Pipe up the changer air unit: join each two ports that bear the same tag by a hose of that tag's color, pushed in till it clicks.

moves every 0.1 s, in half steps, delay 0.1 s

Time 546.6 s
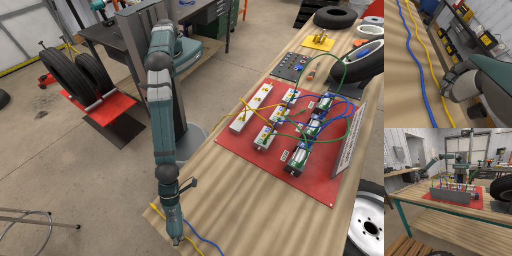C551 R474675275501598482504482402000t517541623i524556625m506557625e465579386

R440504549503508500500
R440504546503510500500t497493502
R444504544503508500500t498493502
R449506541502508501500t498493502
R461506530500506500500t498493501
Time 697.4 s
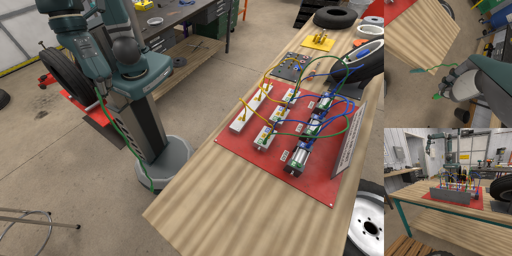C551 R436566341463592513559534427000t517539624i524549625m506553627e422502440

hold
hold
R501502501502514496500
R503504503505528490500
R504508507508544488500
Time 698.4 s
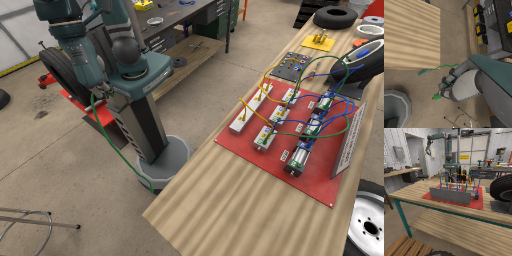C551 R438569344492593536516537409000t517539624i524549625m506553627e422502439

R504528513509562486500
R509546510506562486500
R517572509501558486500
R519594509495554486500
R521604508492548485500
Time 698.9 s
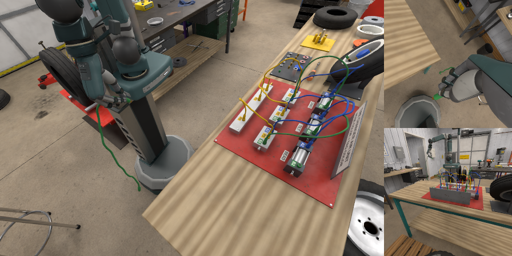C551 R443582347525590536472542414000t517540624i524549625m506553627e422502440

R525604504492544485500
R531602499492538485500
R534602493489532485500
R543596485485524484500
R551592478482518484500
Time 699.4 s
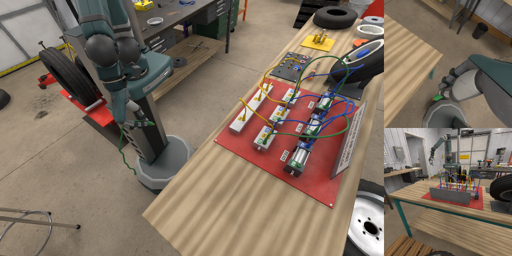C551 R452609346547587517449542425000t517540624i524549625m506553627e423502434

R557586470479510484500
R561580463478504485500
R568572456477498486500
R573564452477496486500
R577558448477494486500
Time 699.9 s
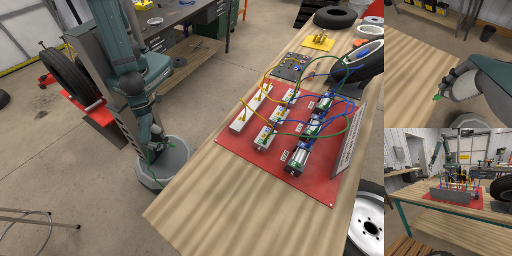C551 R468630337559580499451535420000t517540624i524550625m506553627e431505411

R579554447478492488500
R582548444479490489500
R582544441479490489500
R585540439479490489500
R585538439479490489500
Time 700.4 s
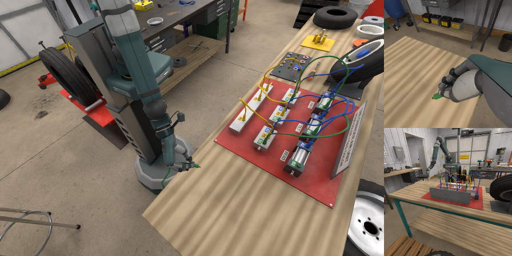C551 R489643322568572490461525412000t517540624i524550625m506553627e445518388

R585536439481490491500
R586534437482490489500
R586534437482492489500
R585534439482492489500
R585536439482492489500
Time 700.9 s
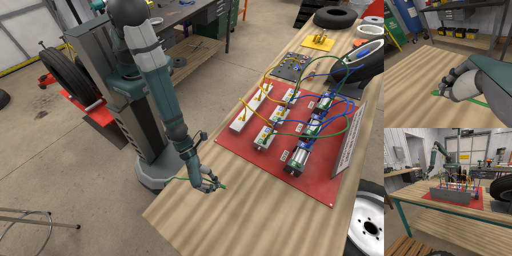C551 R512652306576564485470514406000t517540624i524550625m506553627e458536375

R585536439483492491500
R577532445486494494500
R569528451489494494500
R563524456489496494500
R561524457492496494500m500494497
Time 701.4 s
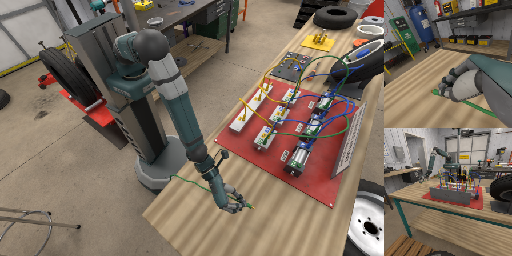C551 R532661293581556483476505403000t516541624i524550625m506550626e468556368

R560526459493496495500t500506498
R560526459494496497500t500507497i499497499m500496498
R555522463496496498500t500508497i499496499m500497498
R550520465496496498500t500509497
R538514473t501510496i498495498m499496497
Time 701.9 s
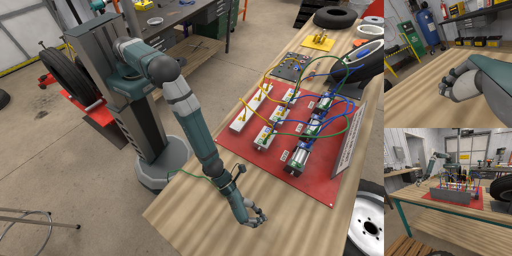C551 R548667283584552483480501402000t516542624i524550625m507548625e474573366

R525510483496498498500t500507497i498497498m499497498
R510502491t500502500i499499500m500500499
hold
hold
R500500500m500499500
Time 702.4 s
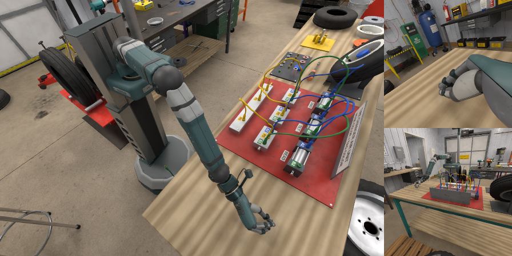C551 R553669280584551483481500402000t516541624i524551626m507550625e475582366

Rt500503499
Ri500498499
hold
hold
hold
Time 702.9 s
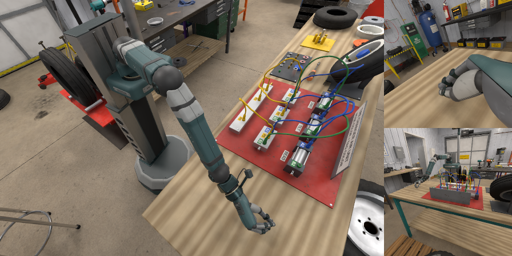C551 R553669280584551483481499402000t516541624i524550626m507550625e475582366

Rt500503499i499498499
hold
hold
hold
hold
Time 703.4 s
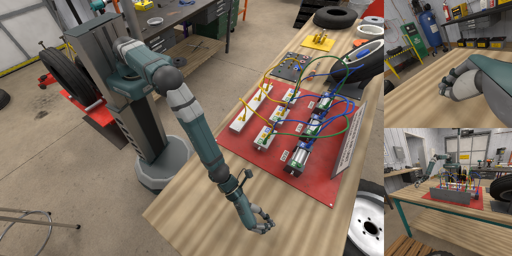C551 R553669280584551483481499402000t516542624i524551625m507550625e475582366

hold
hold
hold
hold
hold
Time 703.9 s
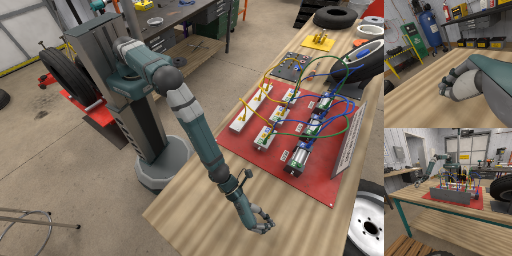C551 R553669280584551483481499402000t516542624i524551625m507550625e475582366

hold
hold
hold
hold
hold
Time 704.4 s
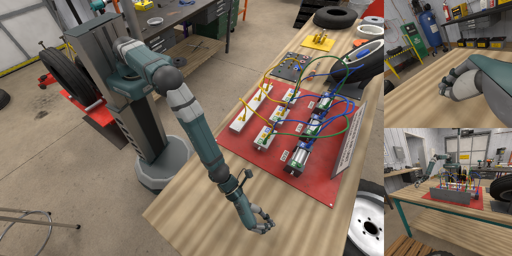C551 R553669280584551483481499402000t516542624i524551625m507550625e475582366

hold
hold
hold
hold
R499496501
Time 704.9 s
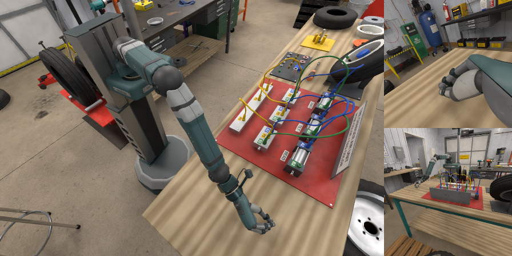C551 R553669280584551483481499402000t516542624i524551625m507550625e475582366

R485480508500498508500t500501500i499500500m500501500
R471460516498494518500t499493500i501508500m500509500
R455438522495492527500t499485500i502515500m500517500
R443424530494488532500t500484500i501517500m500517500
R436420534497488535500t500488500i499512500
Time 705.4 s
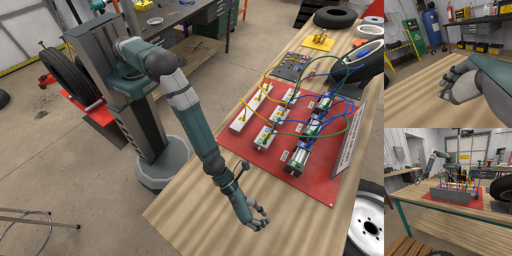C551 R545660284577562485486494401013t515533624i525560625m507561625e473569366

R433422537498486537500i499506500
R430432539498486537500
R423440541499486534500
R416452544501488531500
R413464547503490530500
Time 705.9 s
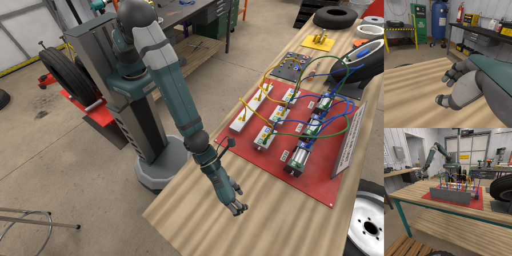C551 R525643294556582491500489401029t515524624i524569625m507569625e462540374

R410474547503490527500
R409480546503492527500
R406484545505492526500
R405486547506494524500
R405486547505494523500
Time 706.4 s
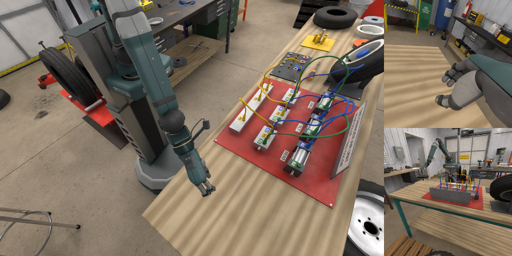C551 R501637306536593497509493401030t515524624i524569625m507569625e451523383

R405486547506494522500
R406486545507494523500
R406486545509494522500
R406486545509494522500
R403486545510494520500
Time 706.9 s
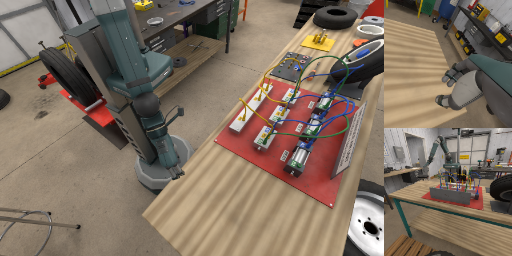C551 R476634319518598503515501401030t515524624i524569625m507569625e439513394

R402486544510496520500
R403486542511498517500
R410486541509498516500
R419488536511498515500
R435492527509500510500
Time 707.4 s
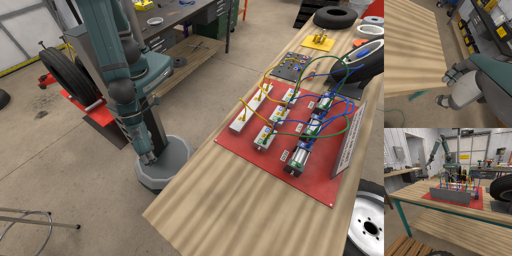C551 R452630331502599511517511402030t515524624i524569625m507569625e430507406

R454496518507500507500
R474498507
hold
hold
hold
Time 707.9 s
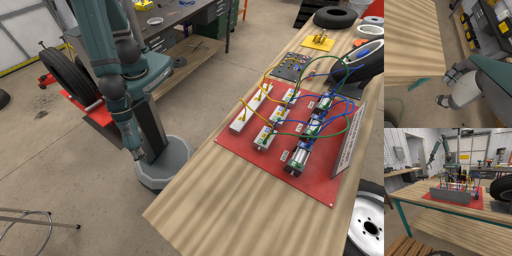C551 R444629335497599515517515403030t515524624i524569625m507569625e427505410

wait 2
E495500
E482500
E460500
E434500
E408500
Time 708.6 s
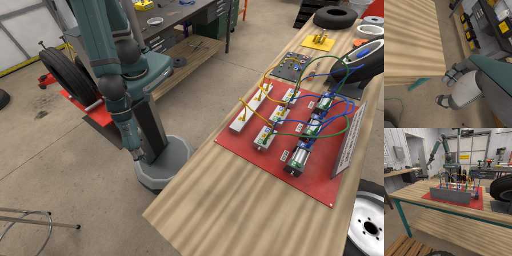C551 R444629334497599515517515403030t515524624i524569625m507569625e427505410

E384499
E363499
E345499
E331499
E322499
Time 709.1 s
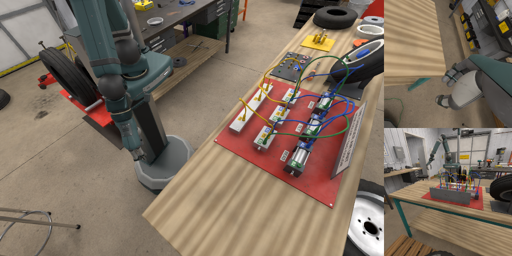C551 R444629334497599515517515403030t515524624i524569625m507569625e427505410

E318499
E318499
E323499
E333498
E348499
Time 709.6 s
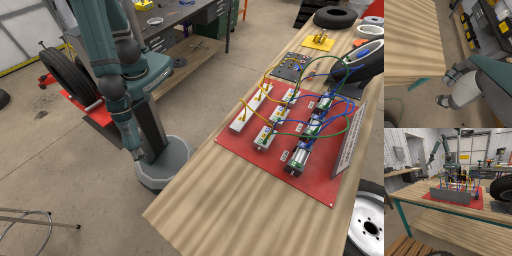C551 R444629334497599515517515403030t515524624i524569625m507569625e427505410

E366499
E388499
E412499
E439499
hold
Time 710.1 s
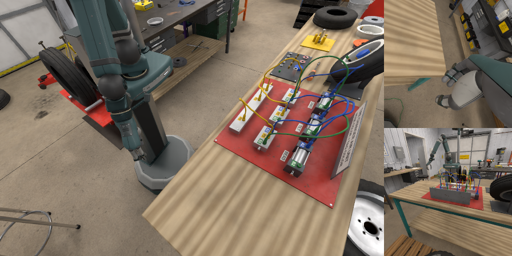C551 R444629334497599515517515403030t515524624i524569625m507569625e427505410

hold
hold
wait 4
E502500
E513501
E533501
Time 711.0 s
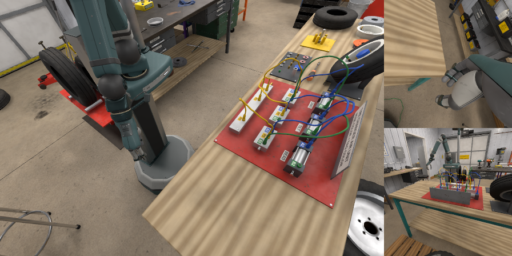C551 R444629334497599515517515403030t515524624i524569625m507569625e427505410

E558501
E584500
E609500
E631501
E650501
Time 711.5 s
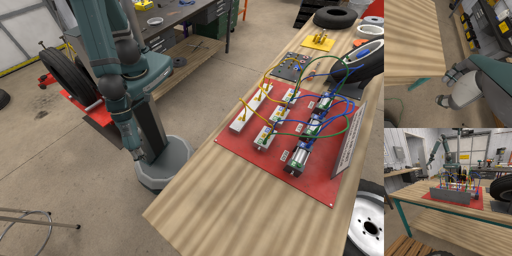C551 R444629334497599515517515403030t515524624i524569625m507569625e427505410

E665501
E676501
E681502
E682502
E678501
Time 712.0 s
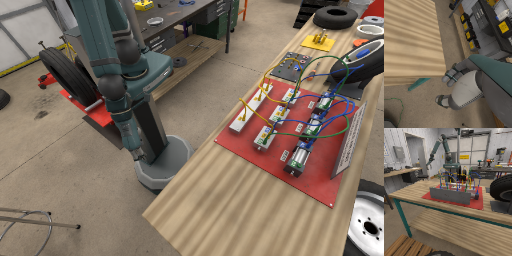C551 R444629334497599515517515403030t515524624i524569625m507569625e427505410

E670501
E657501
E640501
E620501
E596501
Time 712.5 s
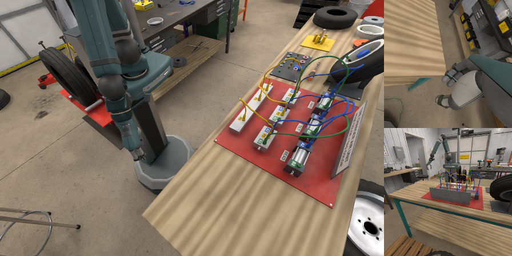C551 R444629334497599515517515403030t515524624i524569625m507569625e427505410

E569501
E541500
hold
hold
hold
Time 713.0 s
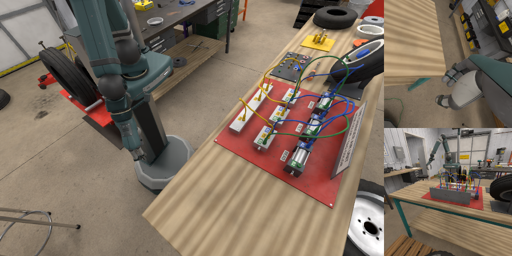C551 R444629334497599515517515403030t515524624i524569625m507569625e427505410

hold
hold
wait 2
B492500500
B478500500
B462500500
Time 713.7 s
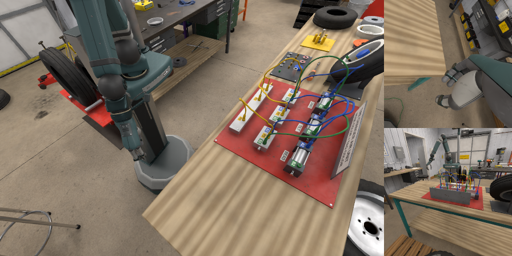C551 R443629335497599515517516403030t515524624i524569625m507569625e426505410

B451500500
B445500500
B446500500
B454500500
B467500500
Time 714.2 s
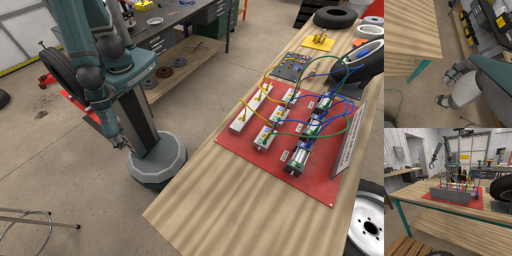C551 R420629350498599515517515403030t515524624i524569625m507569625e405505423

B483500500
hold
hold
hold
hold
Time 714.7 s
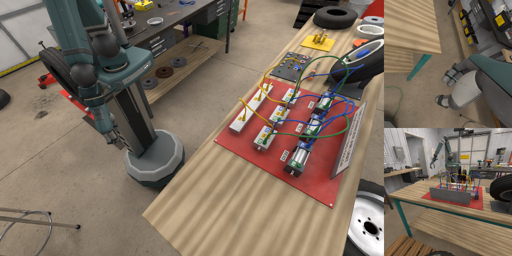C551 R415629353497599515517515403030t515524624i524569625m507569625e398505428

R499498501
hold
hold
hold
R508518503500498500500t500498500i500502500m500503500
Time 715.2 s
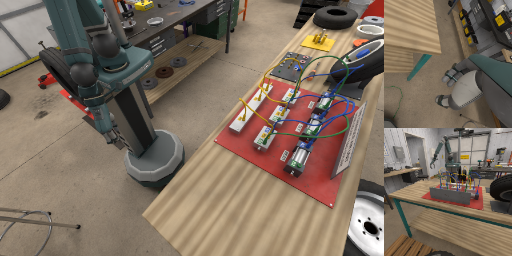C551 R415629353497599515517515403030t515524624i524569625m507569625e398505428

R521540508497494500500i500503500
R531562513496490498500t500498500
R539574516496488498500
R542582516496488498500
R543584517496488498500
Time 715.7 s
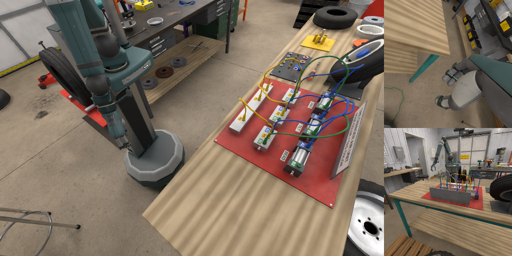C551 R421643356497599513524513404034t515522624i524572625m507572625e402509419

R544582519494488497500
R544582519494488497500
R543582517494486497500
R542580516496486498500
R540574517496488498500
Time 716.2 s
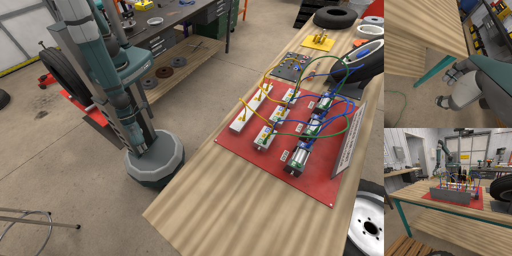C551 R432665360497600508535508407034t515522624i524572625m507572625e413522400

R536566516496490498500
R528550513496492498500
R518534508
R510518505499498499500
hold
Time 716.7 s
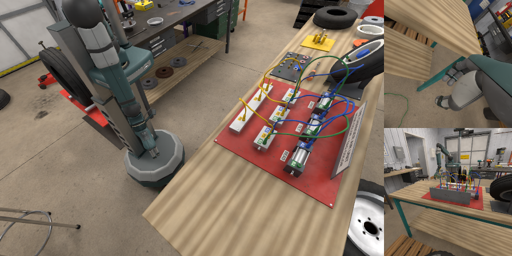C551 R439679362498600505542506409035t515522624i524572625m507572625e422536390

hold
hold
R500502500
R500508500e500508500
R500514500e500516500
R500522500e499522501
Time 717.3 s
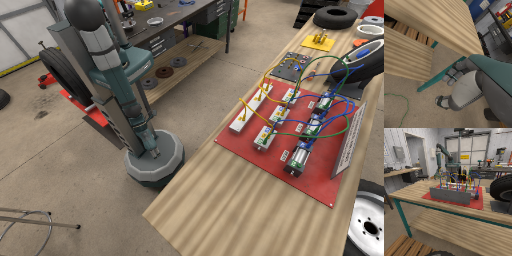C551 R440680363498600505542505409035t515522624i524572625m507572625e423537389

R500530500e499530501
R500540500e500540500
R500546500e501546499
R500552500e503552494
R500550500e502550496
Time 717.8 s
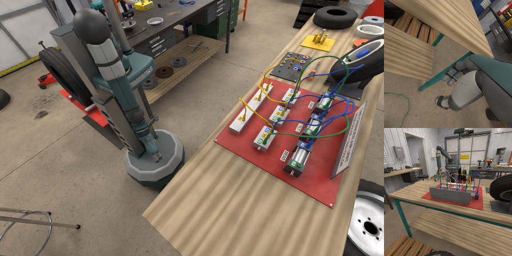C551 R440690363498600505542505409035t515522624i524572625m507572625e423547389

R500546500e501546499
R500542500e500542500
R500542500e500542500
R501542499e500542500
R500540500e499540501
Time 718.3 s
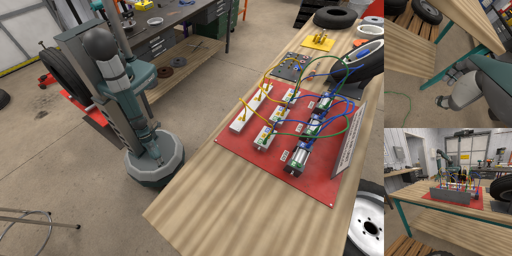C551 R440702363498600505542505409035t515522624i524572625m507572625e424559388

R500542500e500542500
R500542500e500542500
R500542500e500542500
R500540500e500542500
R500540500e500540500
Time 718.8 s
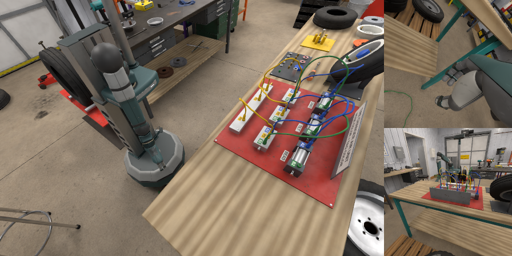C551 R440714363498600505542505409035t515522624i524572625m507572625e424570388

R500540500e500540500
R500540500e500540500
R500540500e500540500
R500540500e499540501
R500542500e499542501
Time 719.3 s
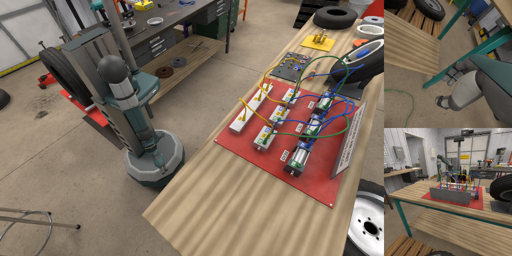C551 R440724363498600505542505409035t515522624i524572625m507572625e424581388

R500544500e500544500
R500544500e500544500
R500542500e500542500
R500542500e500542500
R500540500e500542500
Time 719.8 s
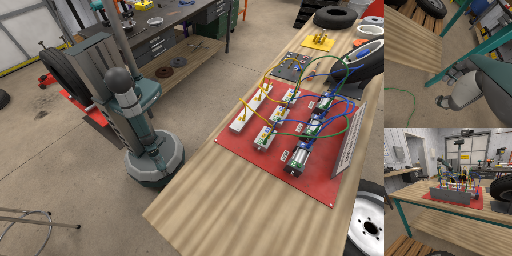C551 R440736363498600505542505409035t515522624i524572625m507572625e424592388

R500540500e499540501
R500542500e500542500
R500542500e500542500
R500542500e500542500
R500542500e500542500
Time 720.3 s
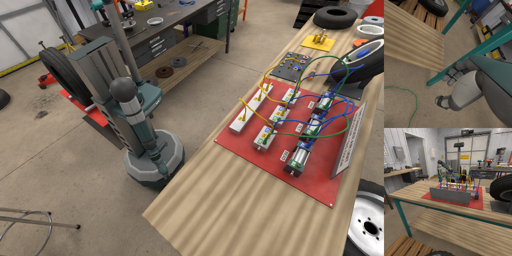C551 R440747363498600505542505409035t515522624i524572625m507572625e424604388

R500540500e499540501
R500534500e497534506
R500526500e495526507
R500516500e498518504
R500508500e500508500
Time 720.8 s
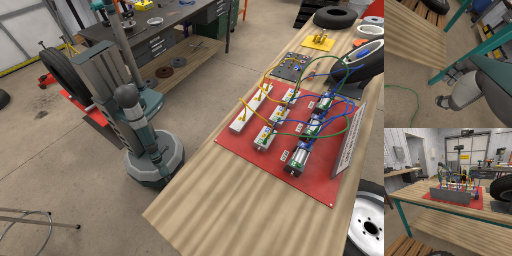C551 R440755363498600505542505409035t515522624i524572625m507572625e423613389

hold
hold
R499504501
R500506500e500506500
R500512500e500514500
R500520500e500522500
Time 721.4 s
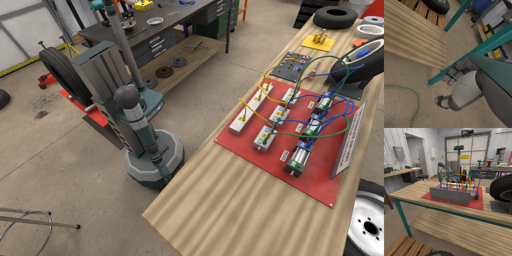C551 R440757363498600505542505409035t515522624i524572625m507572625e423614389

R500530500e500530500
R500538500e499538501
R500544500e500544500
R500548500e502548496
R500552500e503552492
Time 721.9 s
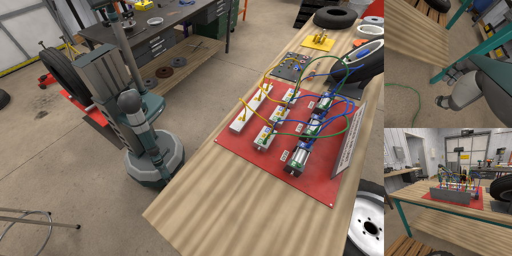C551 R440765363498600505542505409035t515522624i524572625m507572625e423623389

R500548500e503548494
R500542500e501542499
R500538500e499538501
R500540500e499540501
R500542500e499542501
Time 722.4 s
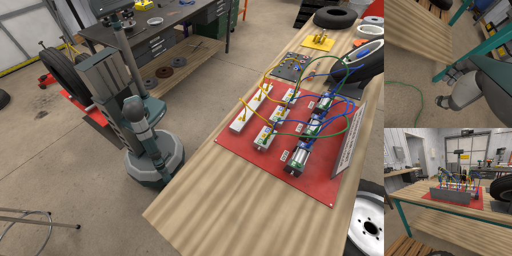C551 R440777363498600505542505409035t515522624i524572625m507572625e424635388

R500544500e500544500
R500544500e500544500
R500542500e500542500
R500544500e500544500
R500546500e501546499
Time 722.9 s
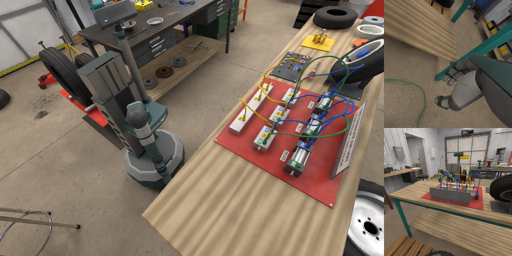C551 R440789363498600505542505409035t515522624i524572625m507572625e424647388

R500544500e500544500
R500540500e499540501
R500542500e500542500
R500542500e500542500
R500544500e500544500
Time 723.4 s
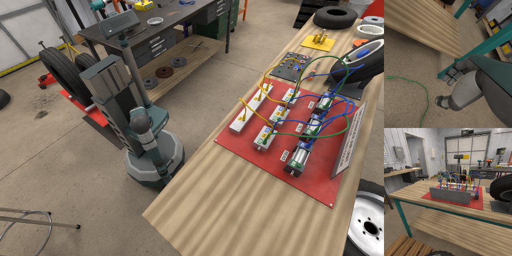C551 R440800363498600505542505409035t515522624i524572625m507572625e424658388

R500544500e500544500
R500542500e500542500
R500540500e500540500
R500538500e499538501
R500542500e500542500
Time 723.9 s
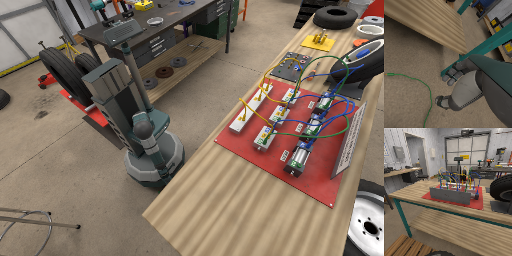C551 R440811363498600505542505409035t515522624i524572625m507572625e424669388

R500542500e500542500
R500542500e500542500
R500540500e499540501
R500542500e500544500
R500544500e500544500
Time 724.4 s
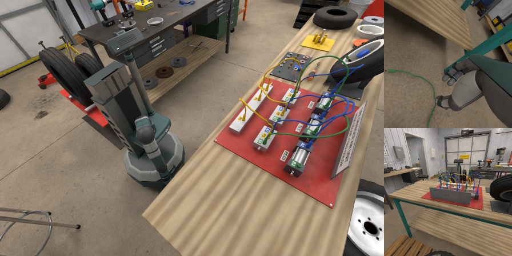C551 R440822363498600505542505409035t515522624i524572625m507572625e423680388

R500542500e499542501
R500536500e497536506
R500528500e495528507
R500520500e498520504
R500512500e500512500
